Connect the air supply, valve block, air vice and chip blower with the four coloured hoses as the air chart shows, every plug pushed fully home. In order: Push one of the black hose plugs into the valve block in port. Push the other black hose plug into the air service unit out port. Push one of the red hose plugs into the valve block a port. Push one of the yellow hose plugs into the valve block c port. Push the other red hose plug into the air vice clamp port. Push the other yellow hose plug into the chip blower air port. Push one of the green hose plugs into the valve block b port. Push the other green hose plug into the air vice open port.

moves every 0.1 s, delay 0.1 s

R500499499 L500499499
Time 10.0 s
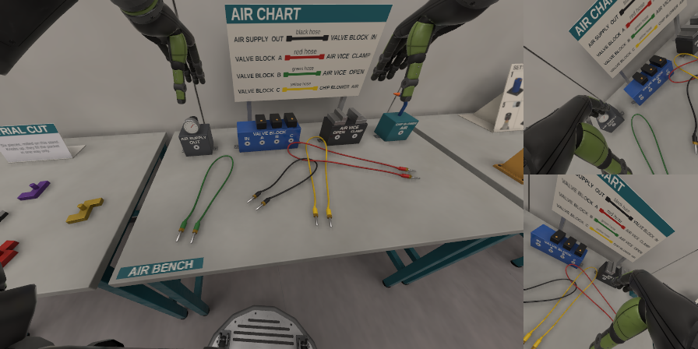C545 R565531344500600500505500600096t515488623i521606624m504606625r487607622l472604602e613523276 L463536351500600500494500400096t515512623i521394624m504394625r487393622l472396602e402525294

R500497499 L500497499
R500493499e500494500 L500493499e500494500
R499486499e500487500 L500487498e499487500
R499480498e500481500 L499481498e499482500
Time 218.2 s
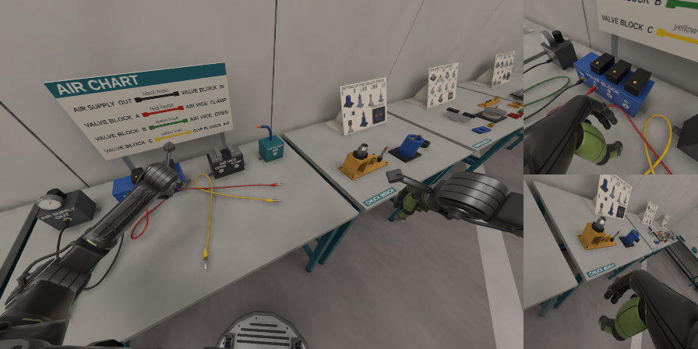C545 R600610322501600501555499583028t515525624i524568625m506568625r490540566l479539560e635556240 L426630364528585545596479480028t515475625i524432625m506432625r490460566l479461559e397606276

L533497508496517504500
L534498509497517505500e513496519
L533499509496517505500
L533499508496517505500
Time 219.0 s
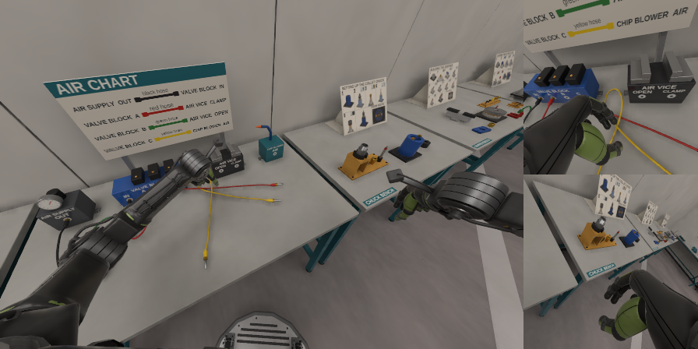C545 R600609322500600501555499583028t515525624i524568625m506568625r490540566l479539560e635556240 L456630371530594517576487436028t515475625i524432625m506432625r490460566l479461559e411603292

L533501508497517505500
L533502508498517505500e519492516
L532502508499516506500
L532502508500517506500
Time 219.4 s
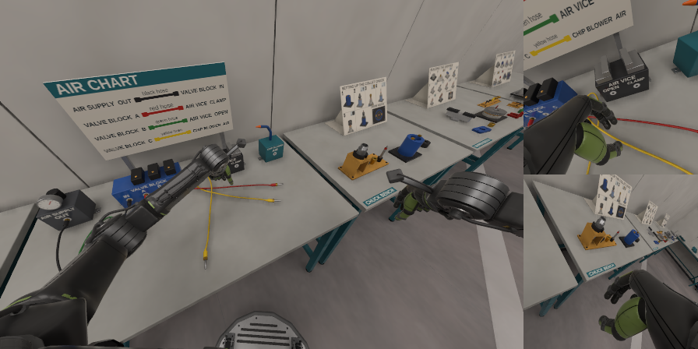C545 R600609322500600501555499583028t515525624i524568625m506568625r490540566l479539560e635556240 L470631374525597505557490419028t515475625i524432625m506432625r490460566l479461559e420600299

L534503507501517506500
L534504507500517506500
L533504507500517506500
L533504507501517506500
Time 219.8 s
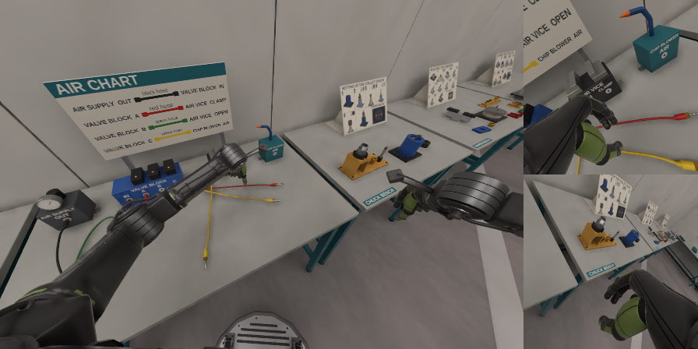C545 R600609321500600501555499583028t515525624i524568625m506568625r490540566l479539560e635555240 L485633378515599499535494406028t515475625i524432625m506432625r490460566l479461559e431597304

L533504507501517506500
L533503507500517506500
L533504507500517507500e529487509
L531504506501516506500
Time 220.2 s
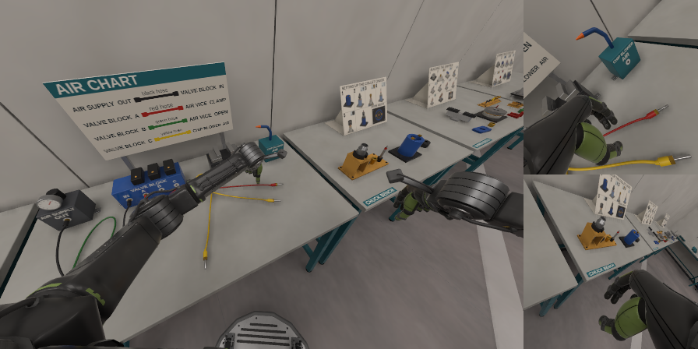C545 R600609321500600501555499583028t515525624i524568625m506568625r490540566l479539560e635556240 L500636381505600497509496401028t515475625i524432625m506432625r490460566l479461559e443593308

L518501503501509503500
L505499500
hold
hold
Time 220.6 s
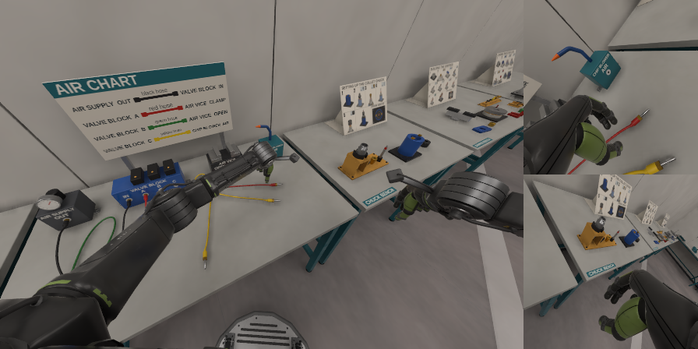C545 R600609321500600501555499583028t515525624i524568625m506568625r490540566l479539560e634555240 L507637383500600497498497400028t515475625i524432625m506432625r490460566l479461559e447591308

L498499499500500500500
hold
L501504494500501500500
L504513484500502500500
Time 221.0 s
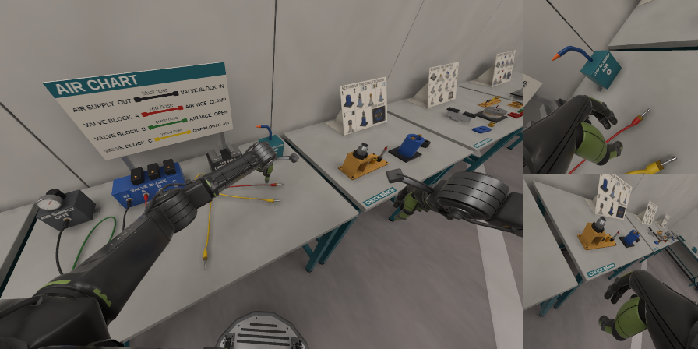C545 R600609321500600501555499583028t515525624i524568625m506568625r490540566l479539560e635555240 L507637383500600497498497400028t515475625i524432625m506432625r490460566l479461559e447592308

L505519477500502500500
L506521475500502500500
L506521475499502500500
L505521477499502500500
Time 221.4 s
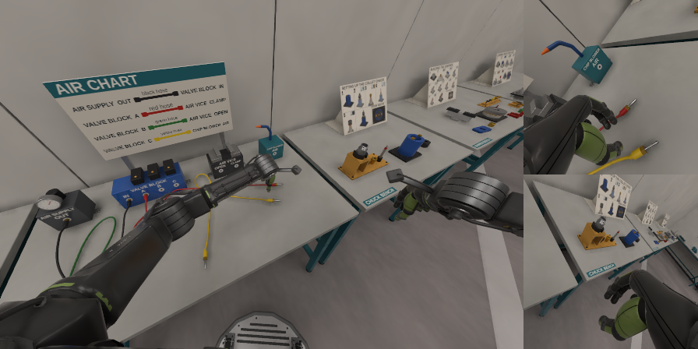C545 R600609321500600501555499583028t515525624i524568625m506568625r490540566l479539560e635555240 L510646373500600497495497400028t515475625i524432625m506432625r490460566l479461559e445599304

L504520483
L502518492500501500500
L500514497
L499509499
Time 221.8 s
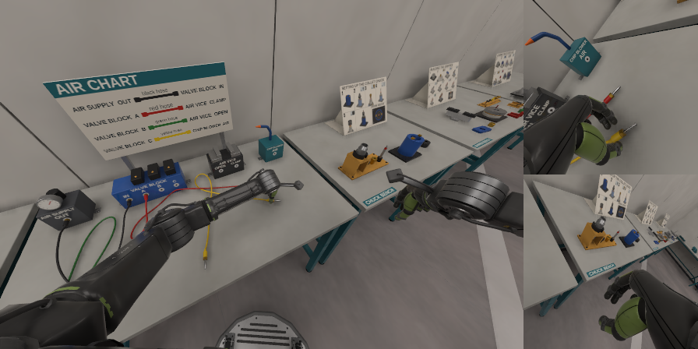C545 R600609322500600501555499583028t515525624i524568625m506568625r490540566l479539560e635555240 L511655368499600496493496400028t515475625i524432625m506432625r490460566l479461559e445603301

L499505499
hold
hold
L498502498t500495500i500504500m500505500
L498503498
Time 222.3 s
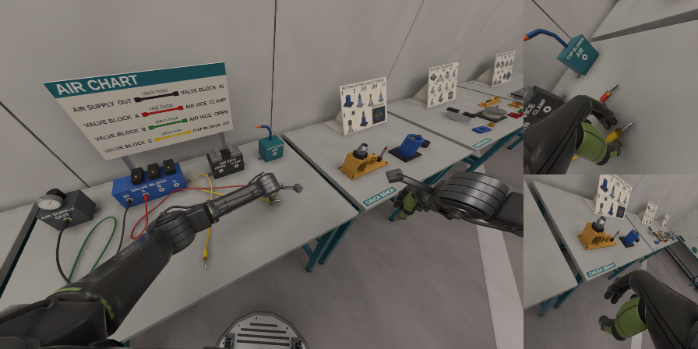C545 R600609322500600501555499583028t515525624i524568625m506568625r490540566l479539560e635555240 L511656368499600497493497400027t515475625i524432625m506432625r490460566l479461559e445604301

Lt500495500m500505500
L499502498t500495500i500504500m500505500
Lt500495500i500504500m500505500
Lt500495500i500504500m500505500
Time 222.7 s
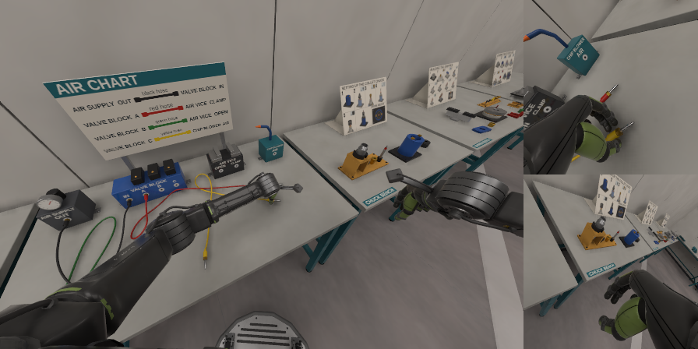C545 R600609322500600501555499583028t515525624i524568625m506568625r490540566l479539560e635555240 L511656368500600497493497400016t515468625i524435625m506439625r490460566l479461559e445604301

Lt500495500i500505500m500502500
Lt500500499i500505500m500499500
L498501497i500505500
Lt500493498i499502499m500503499
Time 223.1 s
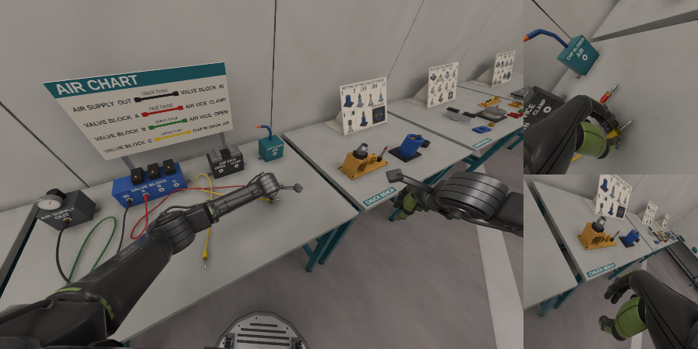C545 R600609322500600501555499583028t515525624i524568625m506568625r490540566l479539560e635555240 L511656368500600497493497400012t515467625i524439626m506440626r490460566l479461559e445604301

Lt501481495i498506498m500509497r500500498l500499498
Lt503472490i498510496m499513494r500500497l501500497
Lt503470487i498513495m499514493
Li498514495m499515493r500500497l501499497
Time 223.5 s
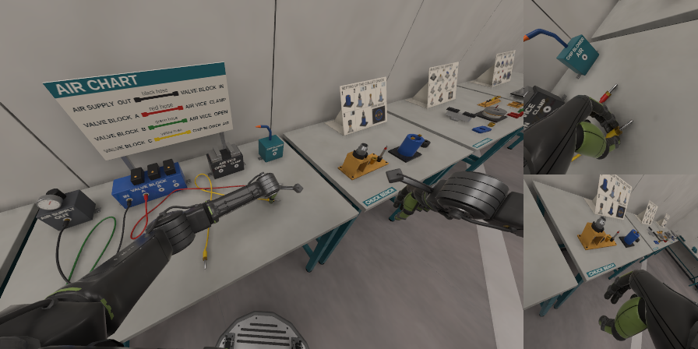C545 R600609322500600501555499583028t515525624i524568625m506568625r490540566l479539560e635555240 L511656368499600497493497400009t515464624i524440625m506441626r490460564l479461557e445604301

Lt503472488r500500497l501500498
Ll500500498
Lr500500497l500500498
hold
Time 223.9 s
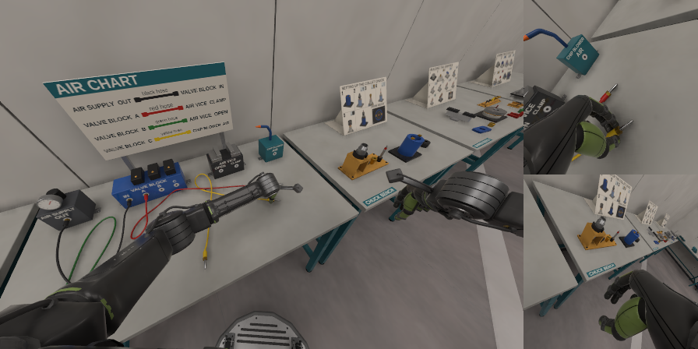C545 R600609322500600501555499583028t515525624i524568625m506568625r490540566l479539560e635555240 L511656368499600497493497400008t515464624i524440625m508441625r490460561l479461555e445604301

Lr500500497l500499498
hold
hold
Lr499499498l500499499
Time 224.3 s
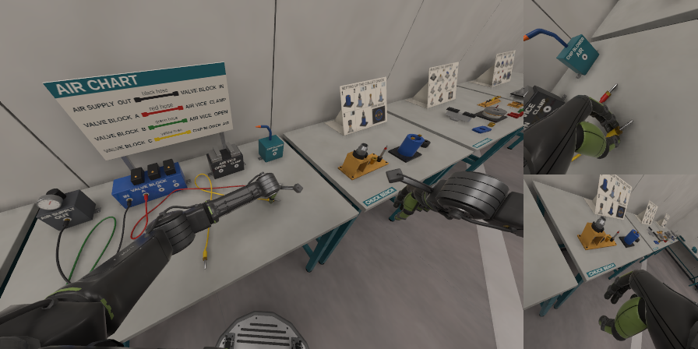C545 R600609322500600501555499583028t515525624i524568625m506568625r490540566l479539560e635555240 L511656368499600497493497400008t515464624i524440625m508441625r491460558l479460552e445604301

hold
hold
Lr500498499l500499499
hold
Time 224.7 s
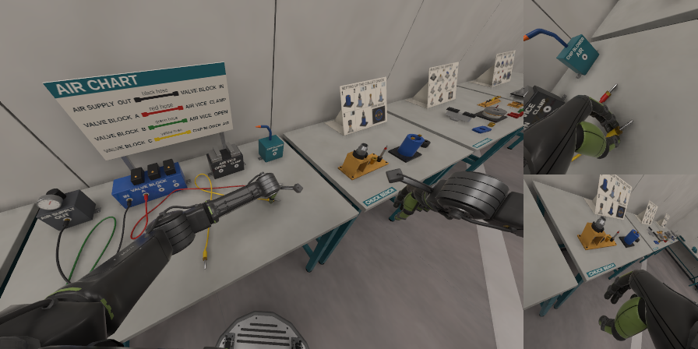C545 R600609322500600501555499583028t515525624i524568625m506568625r490540566l479539560e635555240 L511656368499600497493497400008t515464624i524440625m508441625r490459557l478459551e445604301

hold
hold
hold
L499496499499500499500e498496502
L498491499499500497500e495495503
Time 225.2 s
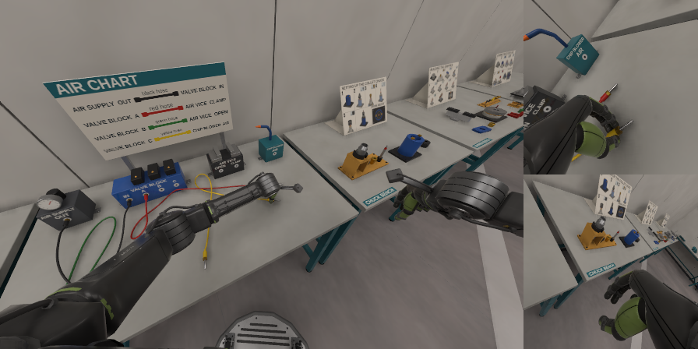C545 R600609322500600501555499583028t515525624i524568625m506568625r490540566l479539560e635555240 L511656368500600496493496400008t515464624i524440625m508441625r490457556l478458551e445603302

L497484500500500491500
L497480499499499484500
L495479499498498482500t504472488m498515492
L494477499499497483500
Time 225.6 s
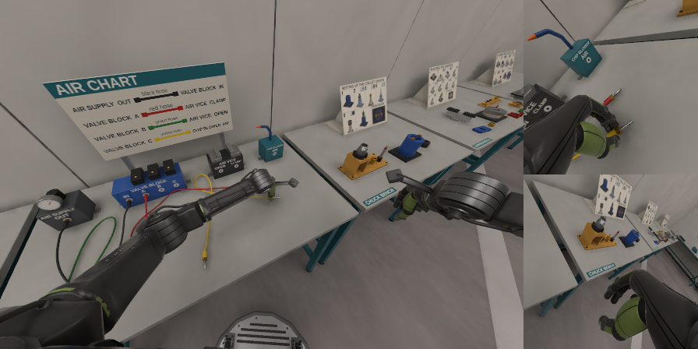C545 R600610321500600501555499583028t515525624i524568625m506568625r490540566l479539560e635555240 L511650367516599495493496400008t515464624i524440625m508441626r490457556l478458551e436604300

L492472498500492485500
L491467497500487487500
L490464497500486488500
L489465496499486489500e490499498
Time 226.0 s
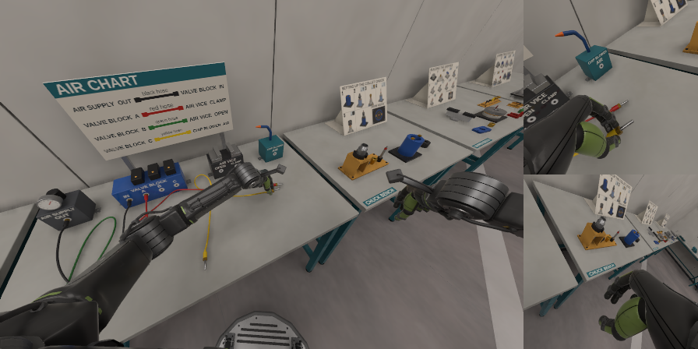C545 R600610321500600501555499583028t515525624i524568625m506568625r490540566l479539560e635556240 L509636367538592499507496400008t516464625i524440625m508441625r490457556l478458551e430606297

L489466497499485489500e491499498
L489466497500485488500e494500498
L488468496500485489500
L486471495499485489500
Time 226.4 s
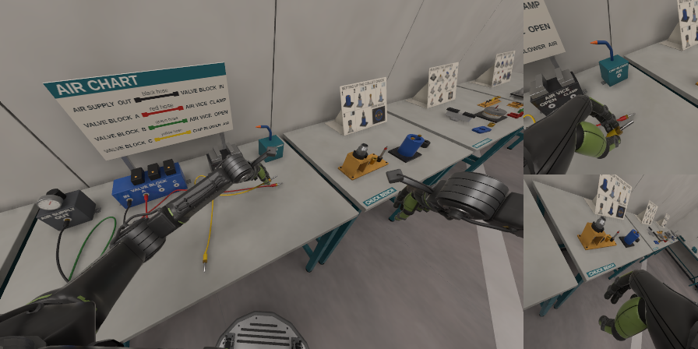C545 R600610322500600501555499583028t515525624i524568625m506568625r490540566l479539560e635555240 L505621366553584509528493404008t516464625i524441625m508441625r490457556l478458551e426606296

L485475495499485489500
L483477494500485489500
L477478493499484492500
L470480492498483495500
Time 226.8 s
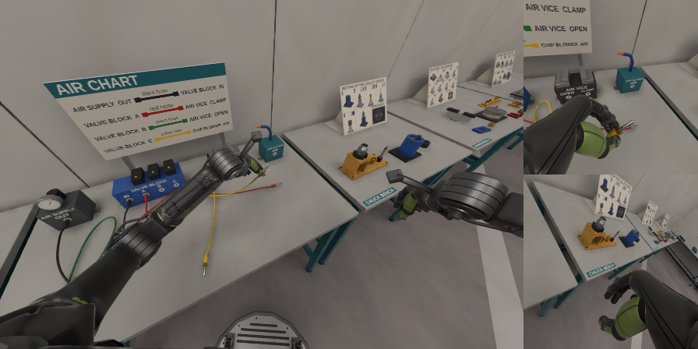C545 R600610322500600501555499583028t515525624i524568625m506568625r490540566l479539560e635556240 L498610364563575522548485413008t516464625i524441625m508441625r490457556l478458551e423608293

L463485490498482496500
L458491488497482497500e483501492
L455496488497482498500e480500490
L453499488497482498500
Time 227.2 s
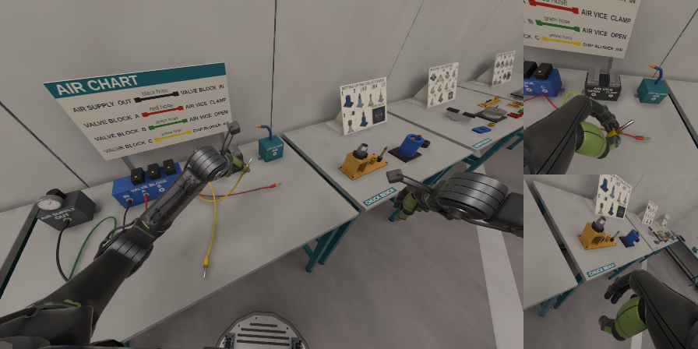C545 R600610322500600501555499583028t515525624i524568625m506568625r490540566l479539560e635555240 L481604361559572536569479430008t516464625i524441625m508441625r490457556l478458551e416609289

L453500488497482498500
L454500489497482498500
L455500490498482498500
L455500490499482497500e483500486
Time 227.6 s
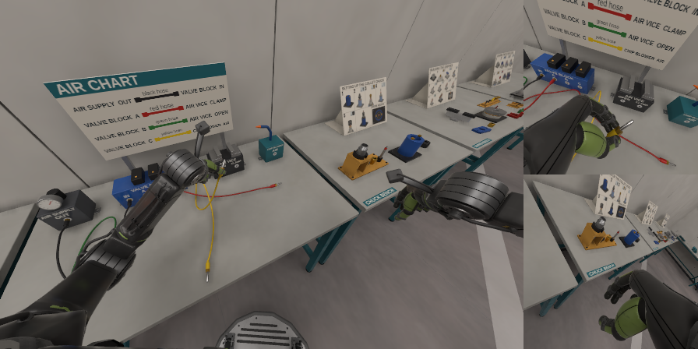C545 R600610322500600501555499583028t515525624i524568625m506568625r490540566l479539560e635556240 L461604357550572549584474453008t516464625i524441625m508441625r490457556l478458551e409611282

L456502490498482497500e483500485
L458505490498482497500t504472488i498512495m497516492e487501485
L462511492498482497500e490504484
L466517493497483497500
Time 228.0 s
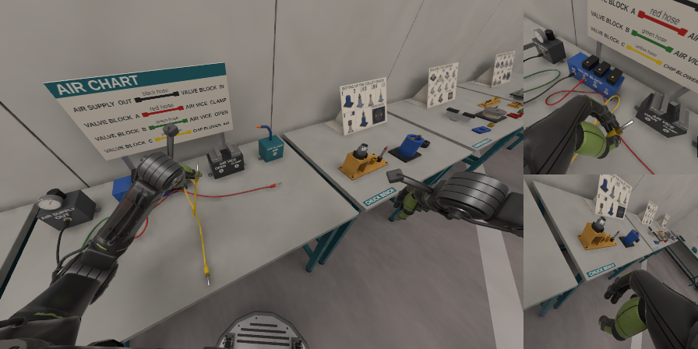C545 R600610322500600501555499583028t515525624i524568625m506568625r490540566l479539560e635556240 L442606353538570560592468478008t516464625i524440625m506441625r490457556l478458551e403611275

L473519495491487496500m500514493
L479520497486491495500
L483523498484493495500e495493504
L484527498483493495500e488487505
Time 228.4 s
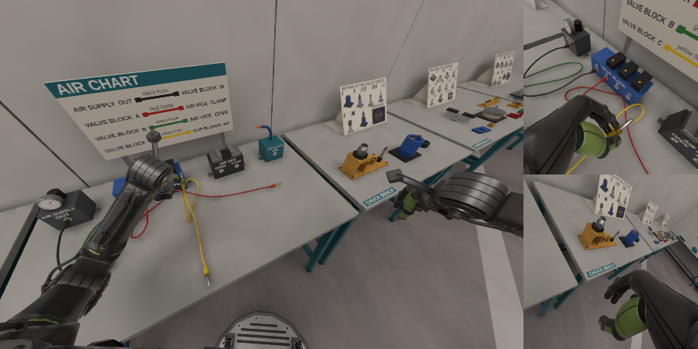C545 R600610322500600501555499583028t515525624i524568625m506568625r490540566l479539560e635555241 L430616351533577555592460500008t516464625i524440625m505442625r490457556l478458551e402611274

L485530498483493495500e491489504
L488532498484493494500e497494504
L489534499484493494500e501497505
L489535499483493495500e501496507
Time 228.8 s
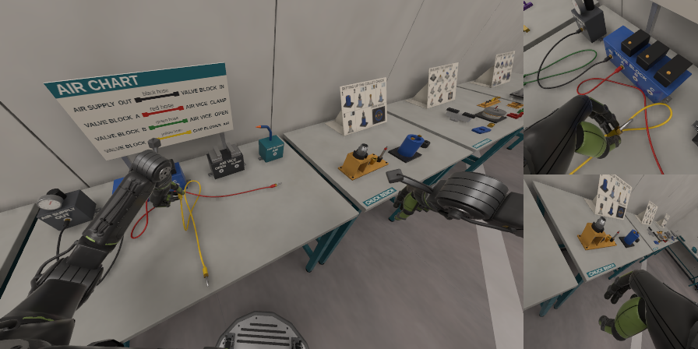C545 R600610322501600501555499583028t515525624i524568625m506568625r490540566l479539560e635556240 L425631350535586537587456521008t516464625i524440625m505442625r490457556l478458551e400608276

L489534499484493495500e499492509
L489532498485493495500t502472487e497490509
L492519498491496497500e498493506
hold
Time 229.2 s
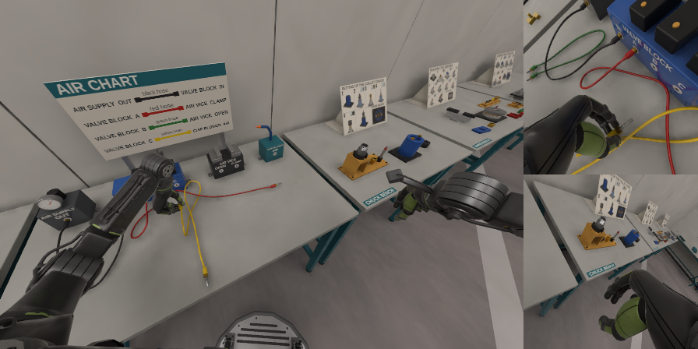C545 R600610322500600501555499583028t515525624i524568625m506568625r490540566l479539560e635556240 L420645349539590520580456540008t517464625i524440625m505442625r490457556l478458551e399605279

L499499499500500500500
L500499499
L499499502t501472488i497513495m500513494
L493501517501502500500e500488513
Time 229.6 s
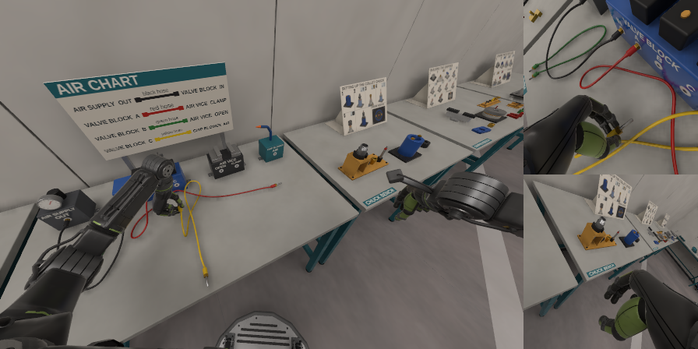C545 R600610322500600501555499583028t515525624i524568625m506568625r490540566l479539560e635556240 L420646349539590519580456541008t517464624i524440625m505442625r490457556l478458551e399605279

L486502533501504500500e504482523
L481502539501504500500
L483502537501504500500
L487500528
